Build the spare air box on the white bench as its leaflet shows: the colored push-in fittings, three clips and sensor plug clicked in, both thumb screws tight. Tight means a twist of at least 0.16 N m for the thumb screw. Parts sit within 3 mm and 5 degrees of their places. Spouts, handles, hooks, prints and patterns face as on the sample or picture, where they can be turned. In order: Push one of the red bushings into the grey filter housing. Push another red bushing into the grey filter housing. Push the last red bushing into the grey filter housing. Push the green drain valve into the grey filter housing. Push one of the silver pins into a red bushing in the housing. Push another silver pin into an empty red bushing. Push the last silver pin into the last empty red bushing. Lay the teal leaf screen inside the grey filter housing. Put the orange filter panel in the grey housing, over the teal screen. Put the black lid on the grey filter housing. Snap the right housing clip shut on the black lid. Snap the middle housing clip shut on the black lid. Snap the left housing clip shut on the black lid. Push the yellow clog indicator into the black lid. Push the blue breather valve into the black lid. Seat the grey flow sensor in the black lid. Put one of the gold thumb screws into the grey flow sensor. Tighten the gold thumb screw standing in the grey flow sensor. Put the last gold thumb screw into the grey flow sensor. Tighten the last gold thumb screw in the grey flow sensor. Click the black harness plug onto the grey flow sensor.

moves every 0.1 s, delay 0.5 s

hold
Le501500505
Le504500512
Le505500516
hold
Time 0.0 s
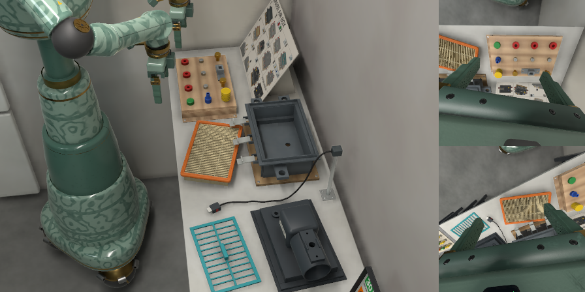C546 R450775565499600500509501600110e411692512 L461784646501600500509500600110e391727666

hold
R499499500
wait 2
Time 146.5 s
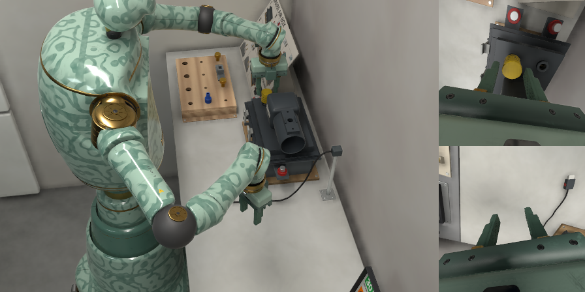C546 R513815479500600499439501580046e469748423 L531806603499600500599501512045e482769652

L454516528e457508532
L456521527e455510528
L457526526
L458530525
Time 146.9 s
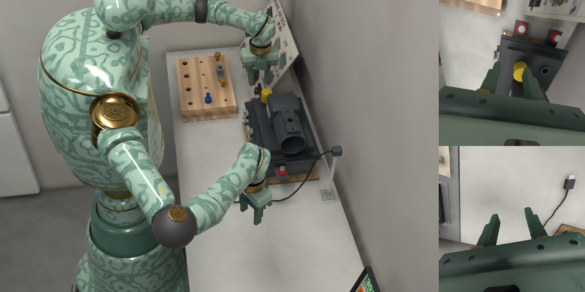C546 R513815479500600499439501580046e469748423 L518804611500600500599500512040e474766662

L460531524
L461532524500500500500
L463532523
L475528515
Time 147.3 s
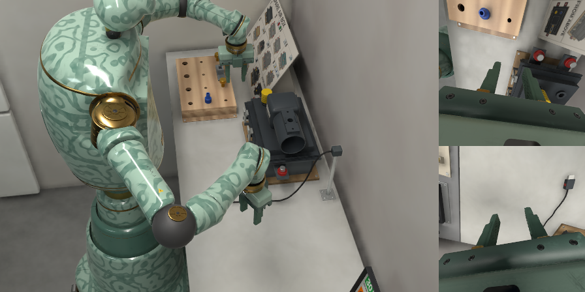C546 R513815479500600499439501580046e469748423 L500814622500600500599500512040e455770675

L487522507
L496513503
hold
hold
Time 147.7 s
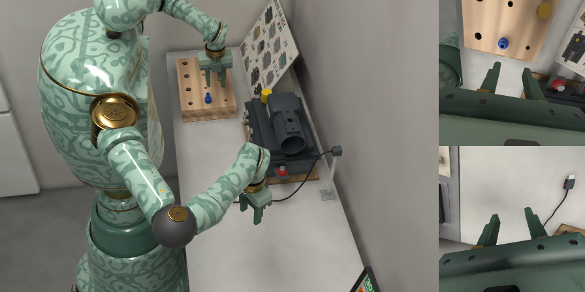C546 R513815479500600499439501580046e469748423 L486826631500600500599500512040e436767683

hold
L499504499
L499509499
L499514500
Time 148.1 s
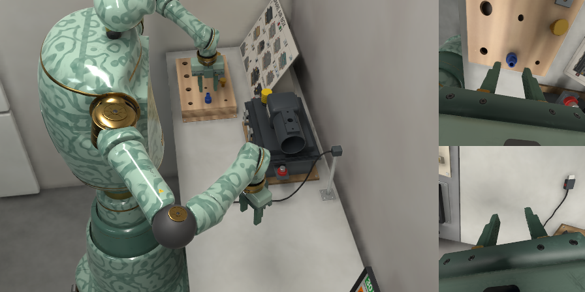C546 R513815479500600499439501580046e469748423 L483832633500600500599500512040e432767684

L500517500
L499520500500499500500
L499520500
L499516501
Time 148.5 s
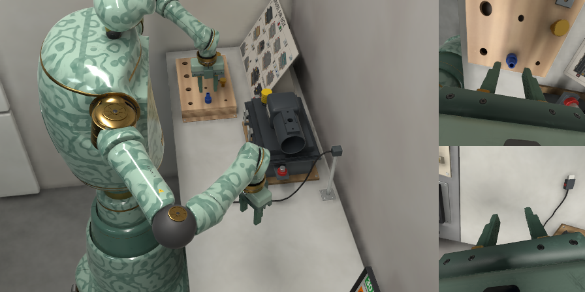C546 R513815479500600499439501580046e469748423 L482835633500600500599500512040e432768683

L499511500
L500505500
hold
hold
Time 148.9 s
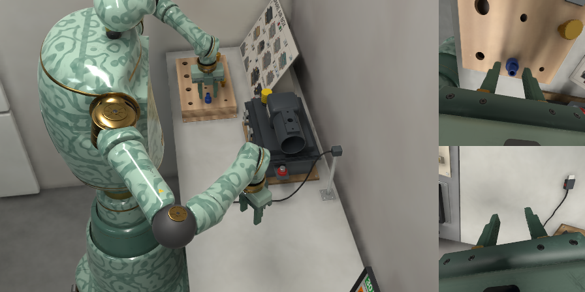C546 R513815479500600499439501580046e469748423 L482843633500600500599500513040e432772682

L499499500500500500460
hold
hold
L500500500
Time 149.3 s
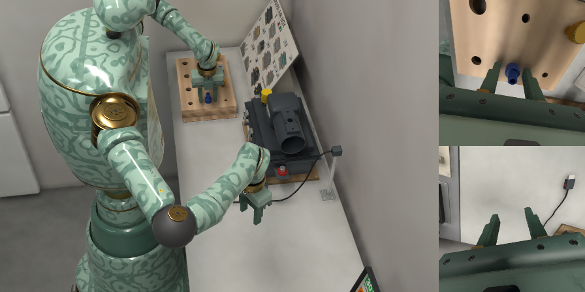C546 R513815479500600499439501580046e469748423 L482845633500600500599500513040e431773681

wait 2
L500495500
L500489500
L502480500
L505474499
L516472495
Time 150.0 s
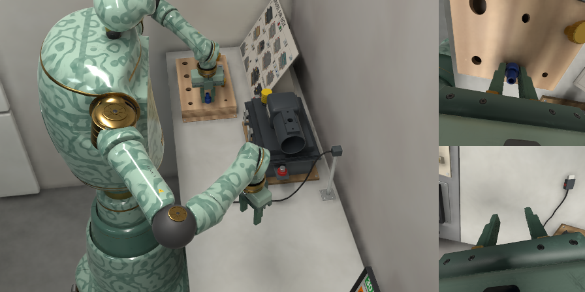C546 R513815479500600499439501580046e469748423 L482845633500600500599500513023e431773681

L529474492
L541478488
L547481486
L550481485
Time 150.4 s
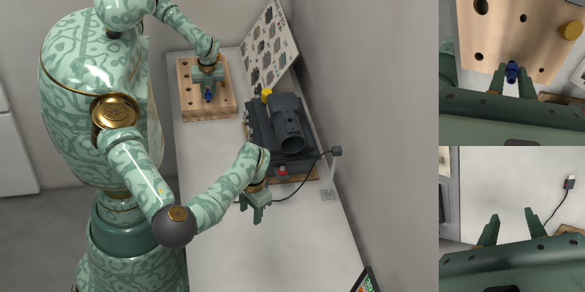C546 R513815479500600499439501580046e469748423 L483837633500600500599500513023e432770682

L551480485
L551480485e544504473
L551481485
L551481486
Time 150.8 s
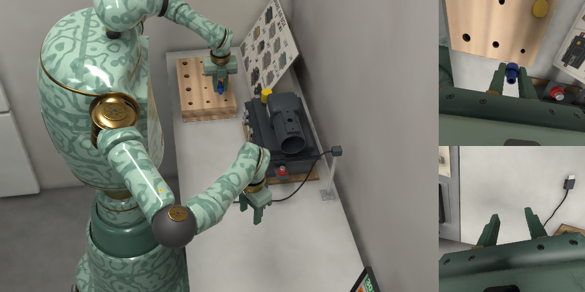C546 R513815479500600499439501580046e469748423 L498828628499600500599501513023e446774677

L551481486
L550481485
L547482483
L540483474
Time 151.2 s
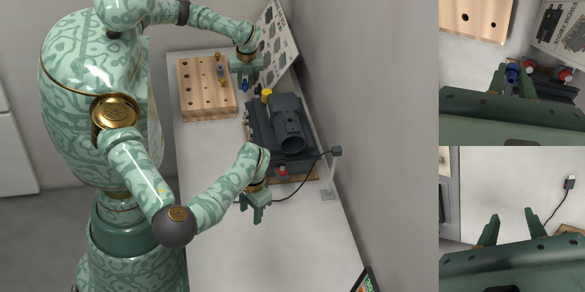C546 R513815479500600499439501580046e469748423 L520820622499600500599501513023e464775666

L530487468
L518498473e516500471
L507508486
L501509496
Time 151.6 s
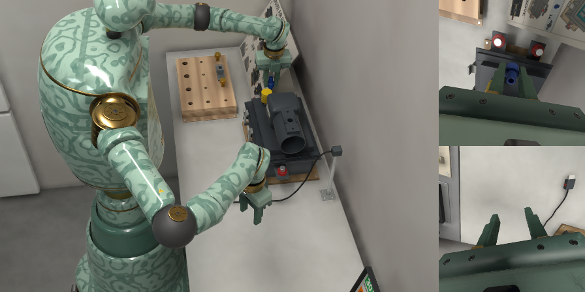C546 R513815479500600499439501580046e469748423 L543811614499600500599501513023e481770652

L499504500
hold
hold
L500503500501500500500
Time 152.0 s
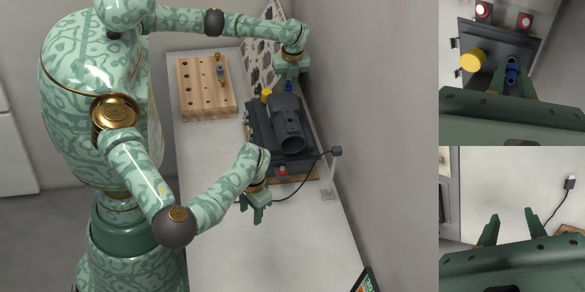C546 R513815479500600499439501580046e469749423 L550810605500600500599500513023e488769640

L500505500
L499508499501500501500
L499510499501500501500
L500511500
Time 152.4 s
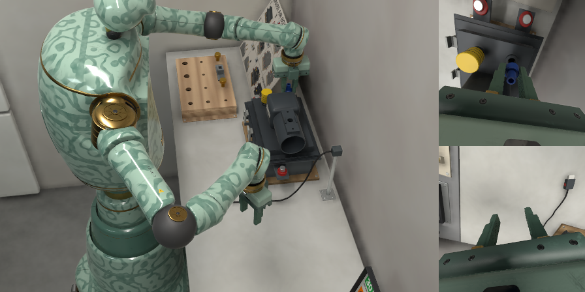C546 R513815479500600499439501580046e469749423 L550811604500600500599500513023e488770640

L500510500
L499507500
L499508500
hold
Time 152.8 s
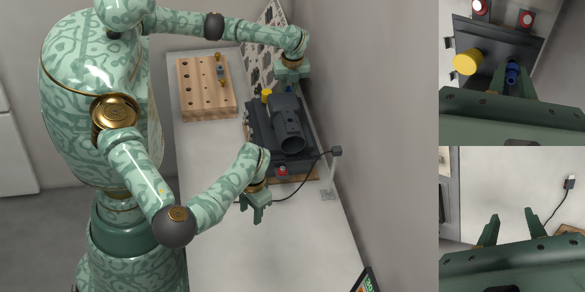C546 R513815479500600499439501580046e469749423 L550814604499600502599501513023e488771639

hold
L500508500
L500512500
L500516500
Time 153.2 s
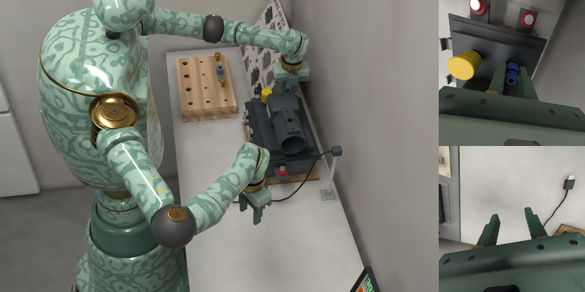C546 R513815479501600499439501580046e469749423 L549817604499600502599501513023e488772638

L500517500
L500517500
L500516500
L500512500
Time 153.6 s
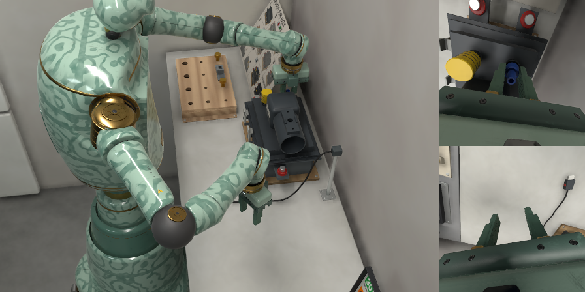C546 R512815479501600499439501580046e469749423 L549818604499600502599500513023e487773638

L500507500
L500502500
L500498500
hold
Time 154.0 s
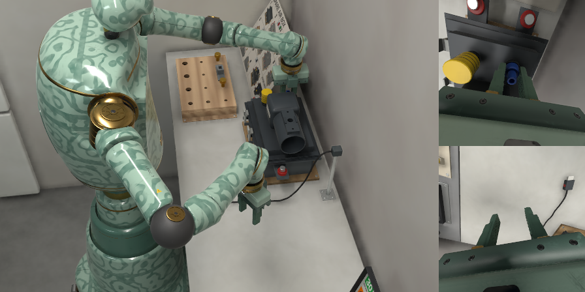C546 R512815479501600499439501580046e469749423 L550818604500600502599500513023e487773638

L500497500
hold
hold
L500497500500500500511
